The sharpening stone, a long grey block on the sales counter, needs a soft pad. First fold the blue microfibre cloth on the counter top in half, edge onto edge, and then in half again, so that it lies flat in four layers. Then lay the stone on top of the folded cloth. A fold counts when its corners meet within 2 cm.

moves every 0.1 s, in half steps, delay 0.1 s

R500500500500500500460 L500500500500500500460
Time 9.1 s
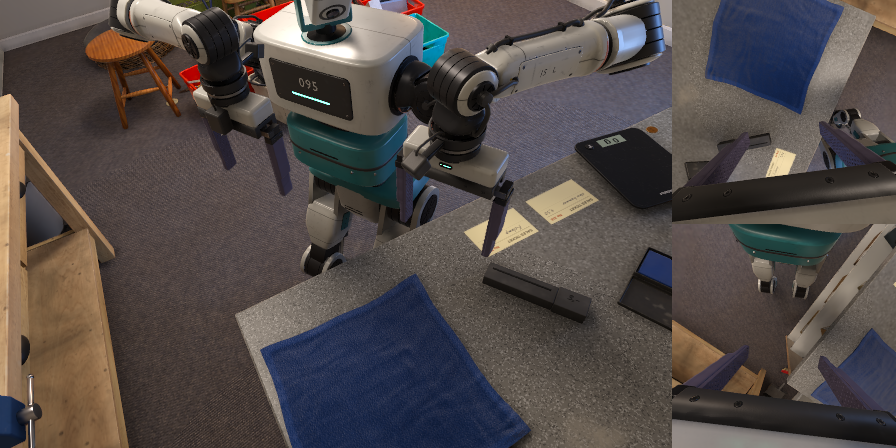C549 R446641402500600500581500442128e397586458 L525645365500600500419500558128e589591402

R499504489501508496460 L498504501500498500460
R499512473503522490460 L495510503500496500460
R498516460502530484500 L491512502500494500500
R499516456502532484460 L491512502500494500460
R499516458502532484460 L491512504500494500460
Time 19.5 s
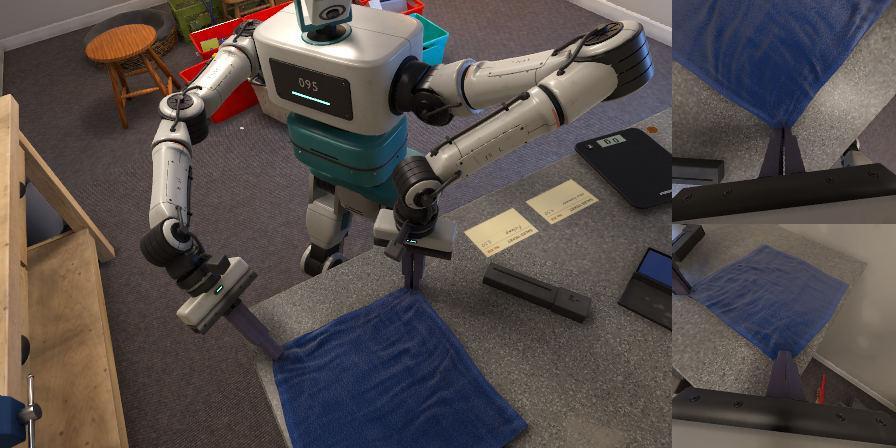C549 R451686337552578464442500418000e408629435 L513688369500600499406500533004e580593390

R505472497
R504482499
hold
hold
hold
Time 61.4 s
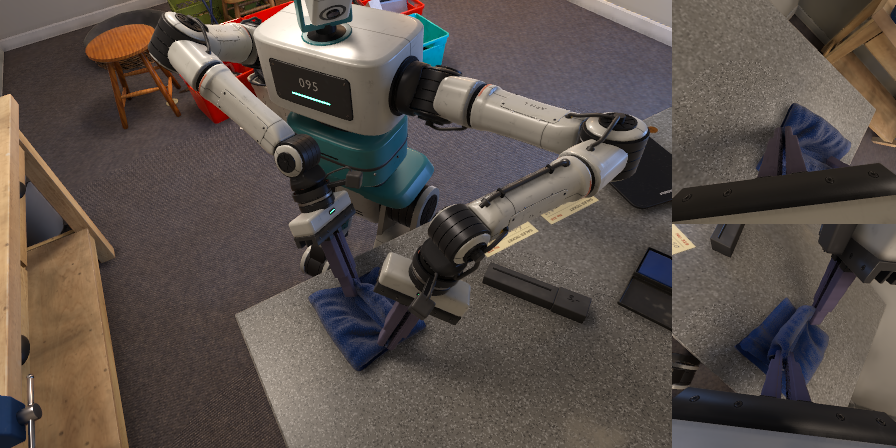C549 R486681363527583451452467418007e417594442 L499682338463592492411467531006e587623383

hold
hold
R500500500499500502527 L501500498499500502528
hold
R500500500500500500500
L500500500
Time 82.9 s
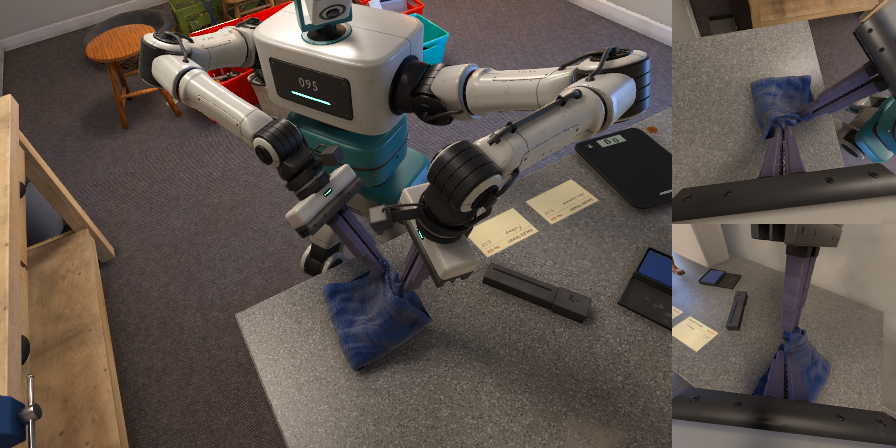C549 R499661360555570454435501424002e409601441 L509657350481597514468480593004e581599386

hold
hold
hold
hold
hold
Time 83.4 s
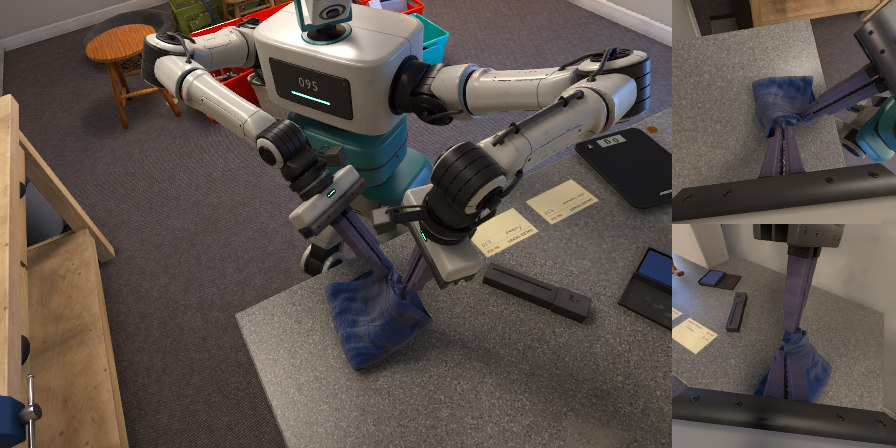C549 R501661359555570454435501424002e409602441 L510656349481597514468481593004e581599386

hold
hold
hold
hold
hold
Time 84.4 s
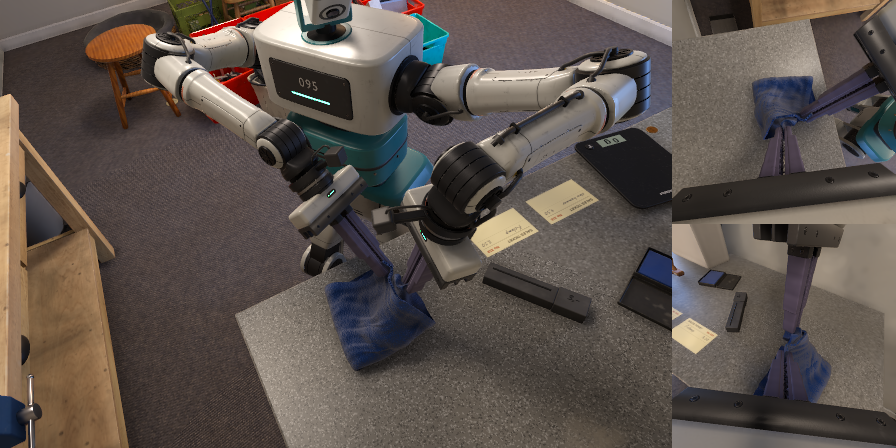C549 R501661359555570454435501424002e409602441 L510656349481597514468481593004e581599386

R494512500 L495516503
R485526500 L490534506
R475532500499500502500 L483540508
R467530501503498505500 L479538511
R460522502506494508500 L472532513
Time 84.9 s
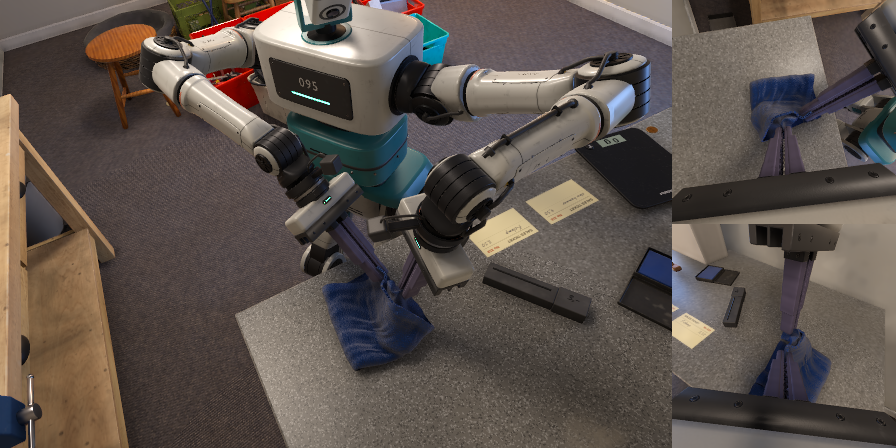C549 R498664359555570454435500424002e407603441 L509661350481597514468481593004e581600385

R456514503508492508500 L467526514499498502500
R454510502 L463518515501492511500
R456508501 L463514515503484521500
R463508500 L466510512502482523500
R467506500 L471508509503484519500
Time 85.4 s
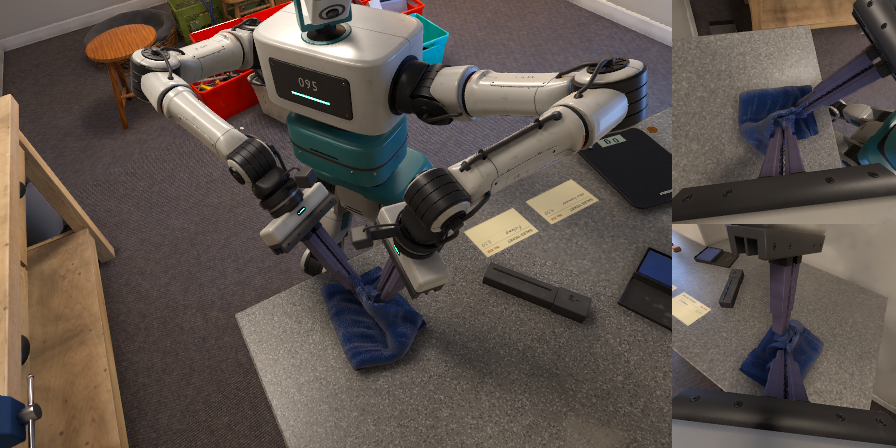C549 R487669359553574459439500421002e400609443 L500669354476596513465479591004e581603384

R479504501 L482506506503492511500
L495502503501498504500
hold
hold
hold
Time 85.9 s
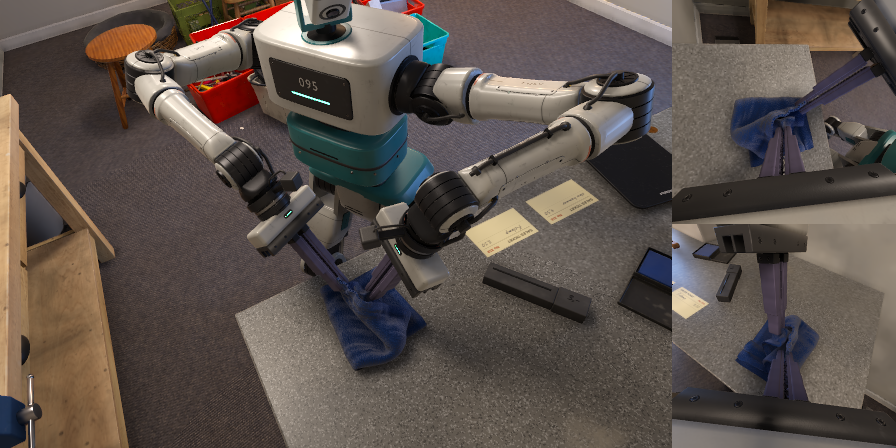C549 R481670360553574459439500421002e397610444 L495670355463592512460473587004e585607385

hold
Re493526496
Re487548494
R498500499500500500500e487556494
Re491560494
Re495564495
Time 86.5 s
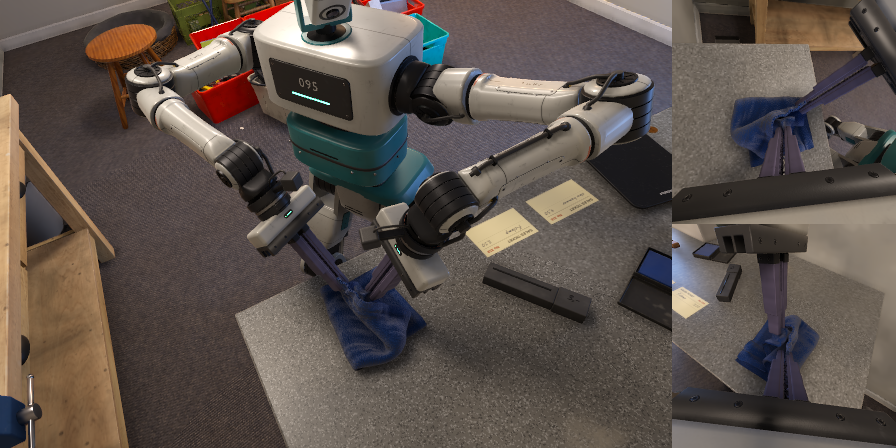C549 R481670360553574459439500421002e395618443 L495670355463592512460473587004e585607385

R502500499e502560494 L502500499
R517494498497504497500e508534492 L514492495498508499500
R534486497493510494500 L529482493497520497500
R547482496491516494500 L538478489495526497500
R552482493492516492500 L542478488495528497500
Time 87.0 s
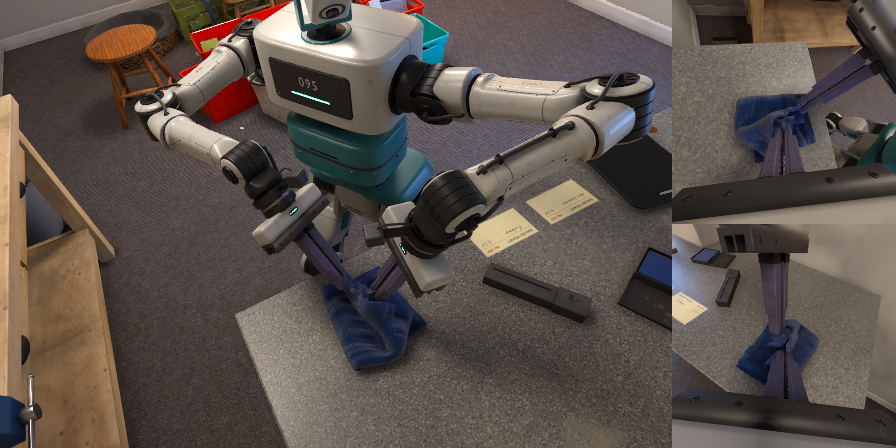C549 R485669359553572456436500423002e395629441 L498668355465593513466474591004e585608386

R553484493492514492500 L545482487495528497500
R553488493492512492500 L545488487495528497500
R555494494492506492500 L546496489495528495500
R554502492492500490500 L546508491495524495500
R550514492492498492500 L541522494495520497500
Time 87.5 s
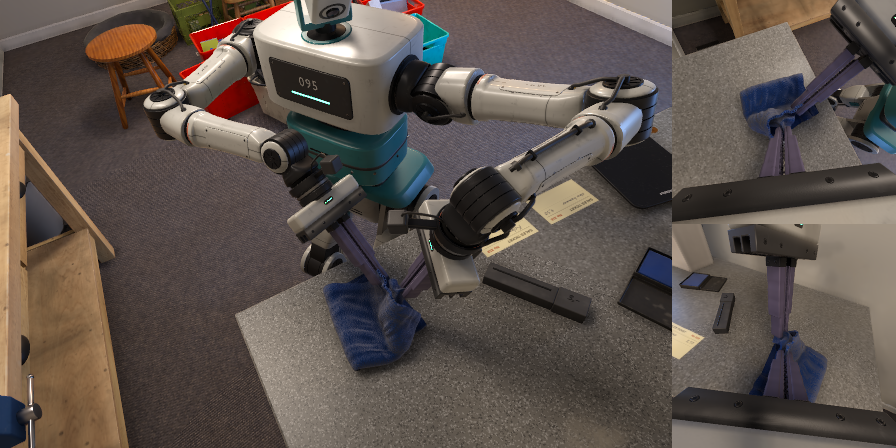C549 R498665358552565445428499431002e402627438 L509664351471594517488479597004e587610387

R544524497493498494500 L535532499497518497500
R530530506 L524542511499510498500
R514534510499500498500 L512546518
R505530514500504500500 L503540521498502499500
R498526514502508501500 L498532522
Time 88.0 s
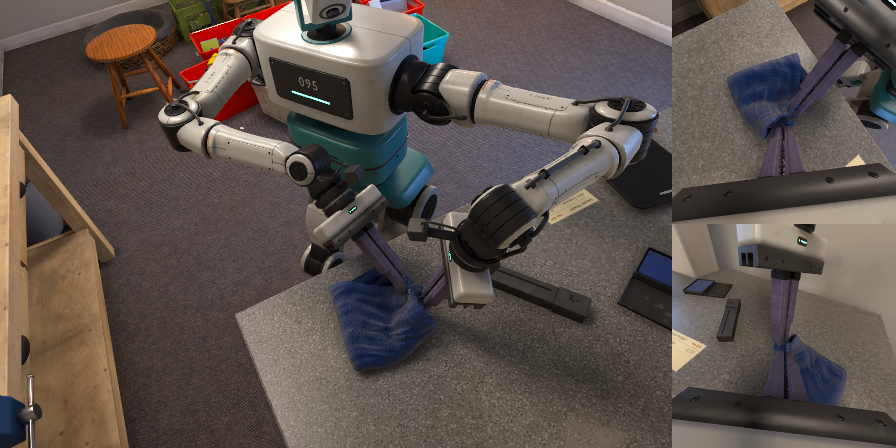C549 R510672358557559442429500430002e407633436 L518674352476595518502482598004e592622388

R496520514504510501500 L494526523
R496518515503510503500 L492522523
R496518515503510503500e500500500 L492522523
R496516514501508502500 L492520521
R498508508 L495510511
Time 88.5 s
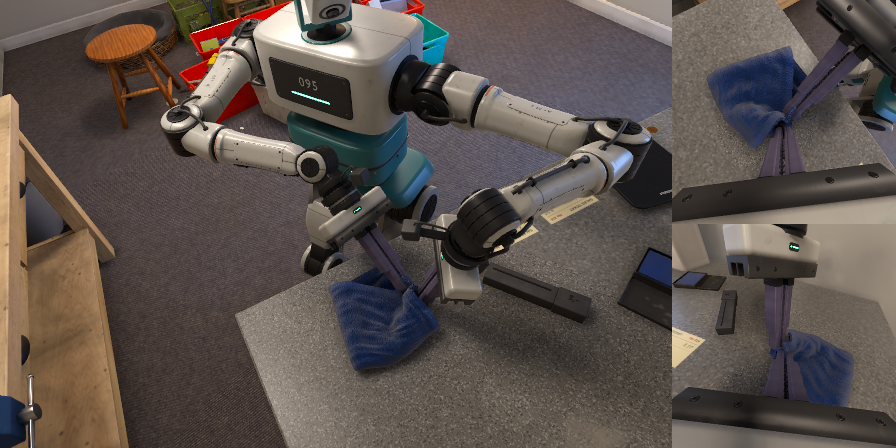C549 R509678362551561439423500436002e407636436 L517681359476596517503483599004e593632389

R499502502502502501500 L499502504
hold
R500500500
R500500500498500499511
hold
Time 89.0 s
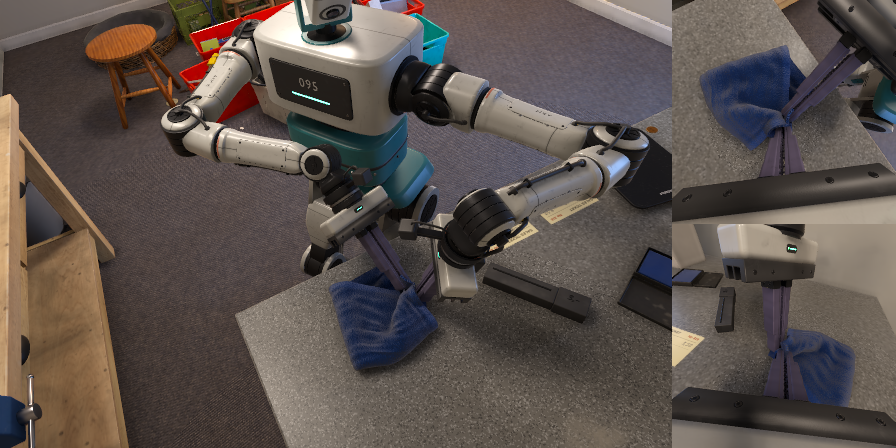C549 R509679363549562439422500438002e407636436 L516683360476596517503483599004e594634390

hold
hold
hold
hold
hold
hold
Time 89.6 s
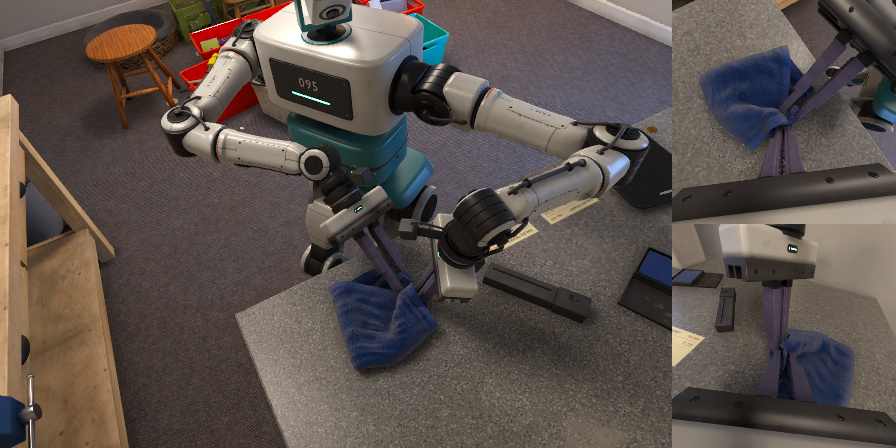C549 R509679363549561438422500438013e407636436 L516683360476596517503483598004e594634390

hold
R494500500
R487500503
R487496509
R487492517 L500498500
R487492519497498503500 L500496500
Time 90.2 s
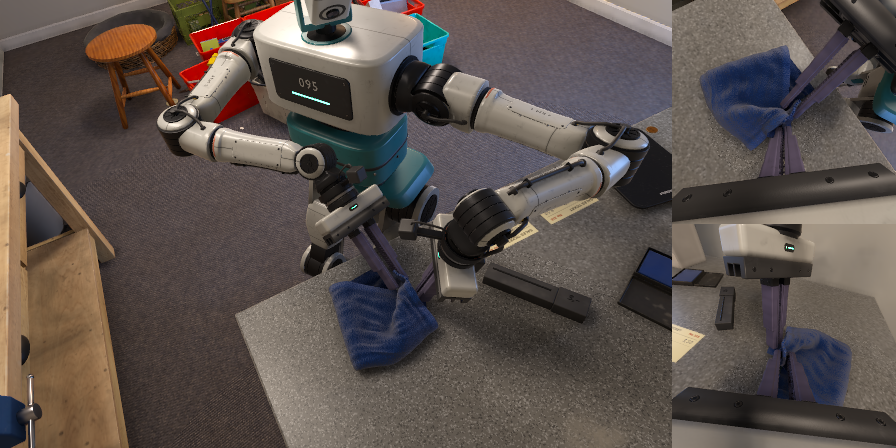C549 R507679364549561438422500438013e405636437 L516683360476596517503483598004e594634390

R485494517494494509500 L500494500
R489496511488488515500
R495498505480484520500 L500498500
R498498501480484522500
R497498503480484522520e500474500 L500498500
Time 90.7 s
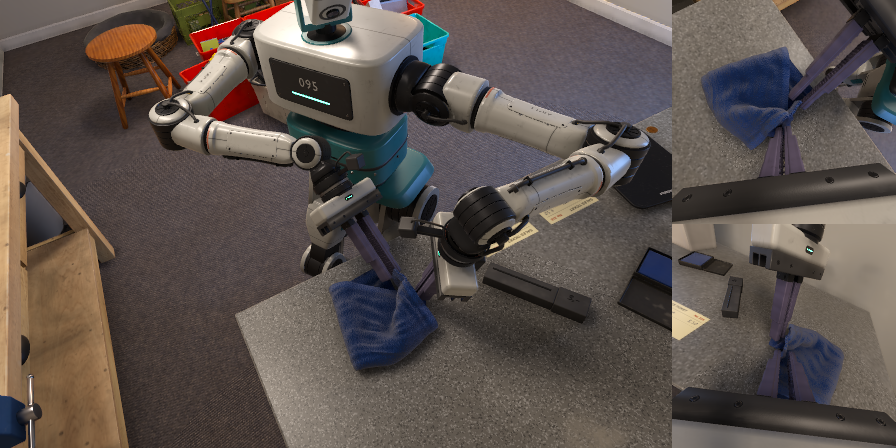C549 R503677368548560436429482431013e401633438 L516682360476596517503483598004e593633390

R497498503480482522500
R497500503480482522500 L500498500
R497500503478482521500 L500498500
R499498504478482521500 L500498500
R499498504480484522500 L500496500
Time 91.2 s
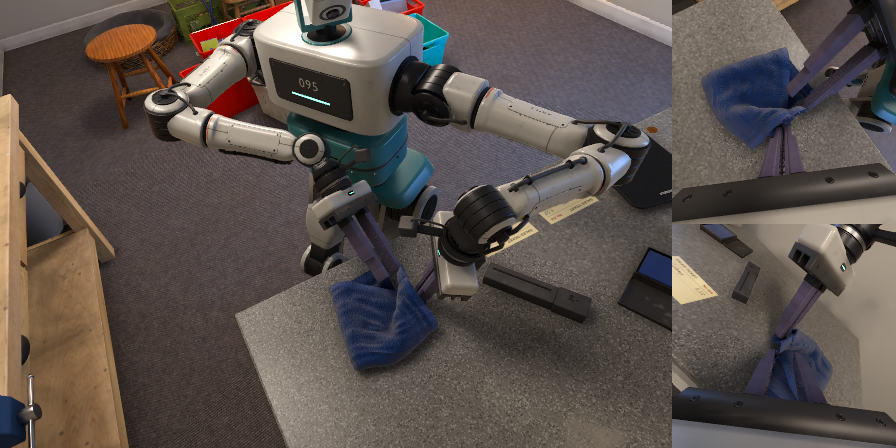C549 R503677368547556432448455428033e401628438 L516681360476596517503483598004e593633390

R499498504480484522500
R499500504480484522500e506476500 L500498500
R499500504479484523500 L500498500
R499498504480482522500 L500496500
R499498504480482522500 L500496500
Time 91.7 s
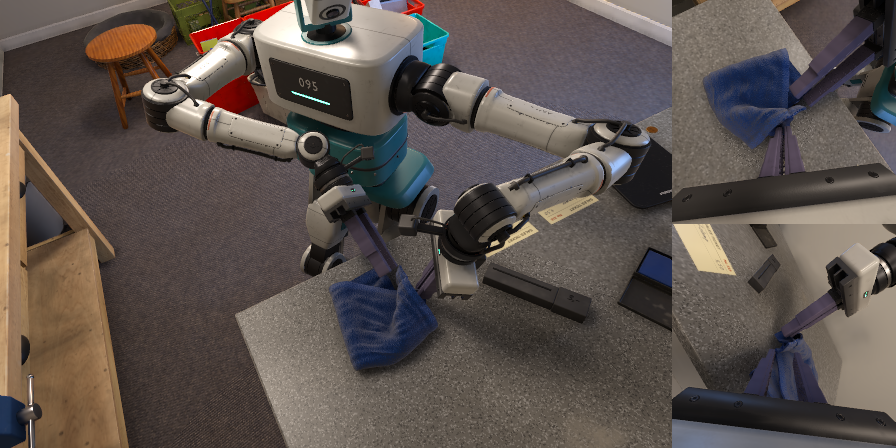C549 R502676370546552428472431433033e402622439 L516680360476596517503483598004e593632389

R497500503480482522500 L499496502
R499498504480482522500 L499496502
R499498502480484522500 L500496500
R501498504478484521500
R501500504478482521500e504486501 L500496500
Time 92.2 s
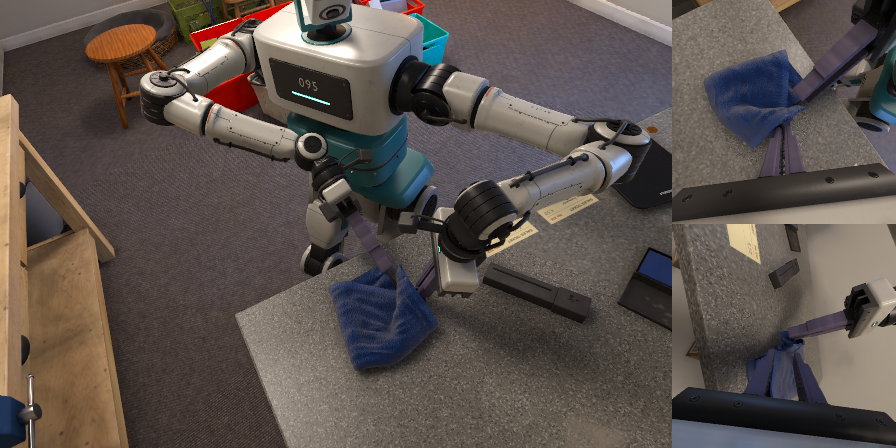C549 R502676370548547426499416446033e401619439 L516679360476596517503483598004e593632389

R499500504480484522500
R499498504480484522500 L500496500
R499498504480484520500e484518504
R499500502488490513500e481528503
hold
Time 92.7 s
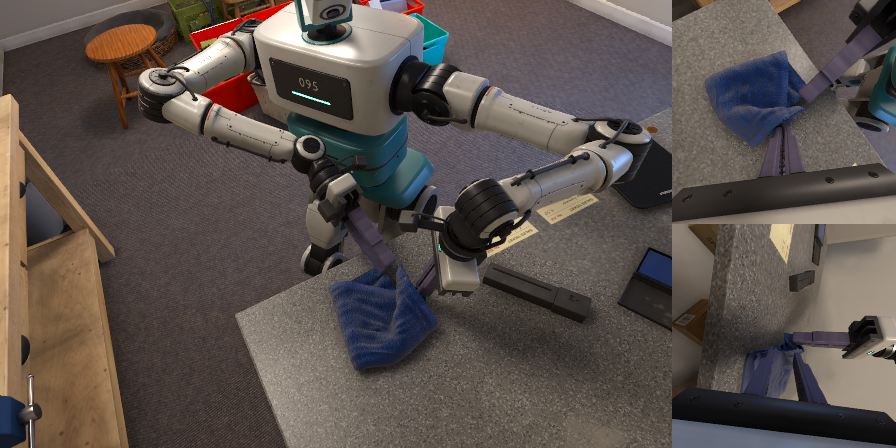C549 R502675372551542425522409464033e400618440 L517678360476596517503483598004e593631389

R500498500
L500500500
hold
R501500498506504491500 L500500500503500495500
R503500497513512481500 L502498501505502489500
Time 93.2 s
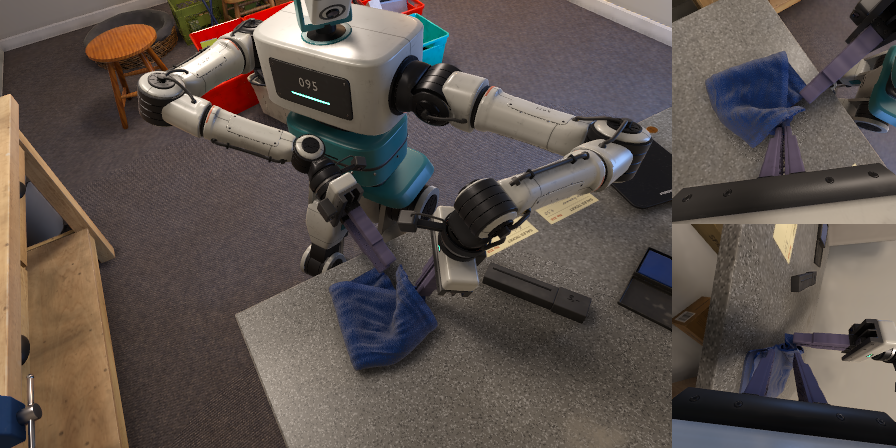C549 R502675372551542425524409465033e400619440 L516678360476596517503483598004e593631389

R501500496515516475500 L501498502506504485500
R503500497515514475500 L500498500508502484500
R503500495517514475500 L500498500508502484500
R505500495517516474500 L500496500506502485500
R505500495517516475500e501528498 L502496501506502485500
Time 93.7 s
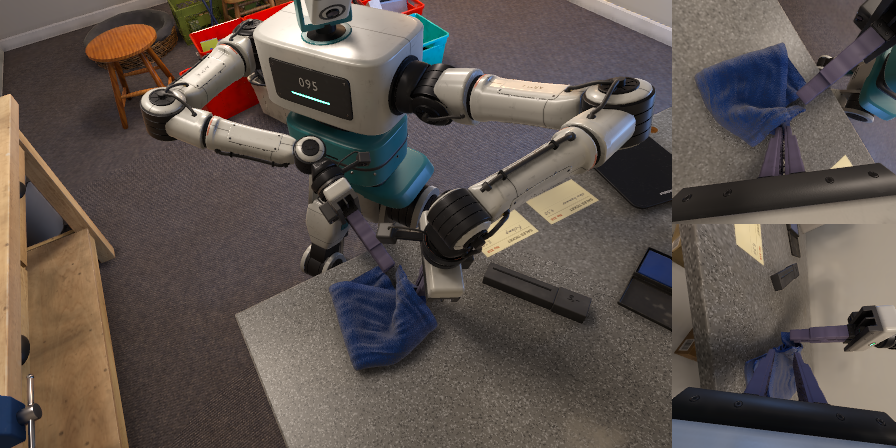C549 R503675370550542425496414449033e398628440 L517678360492597525502475597004e586610385

R503500495517516475500 L500498500508502484500
R503498497515514475500 L500498500508504484500
R503500497515514475500 L499496502508504484500
R503500497517516475500 L501496502508502484500
R505500497517516475500 L502496501506502485500
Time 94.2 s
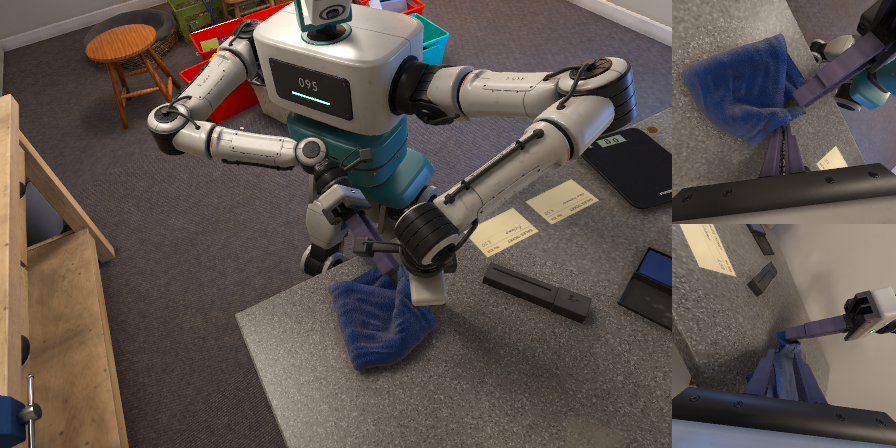C549 R504675369549542424468427439033e398637440 L517677361508594532500468595004e574599381

R505500495515514475500e506530502 L502496501506502485500
R505500495515514475500 L500496500508502484500
R501498496511510482500 L500498500505502489500
hold
R500500500 L502500501501500498500
